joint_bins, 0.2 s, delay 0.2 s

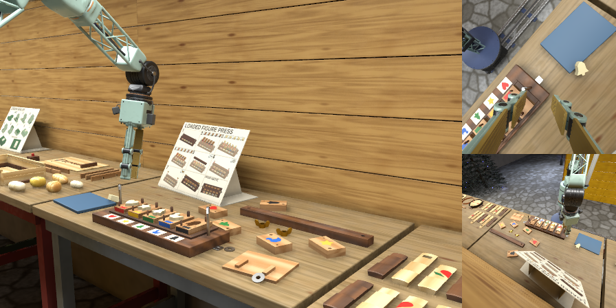R joints -13 50 76 3 65 -113, 871 205 984, -20 1 -98, 81 56 -16, 59. Torso joints 145. Base. Camera -4 -1063 1306, 73 66 -17, 67 -74 -1

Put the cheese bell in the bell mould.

122 146 93 135 156 175 85 128 128 128 128
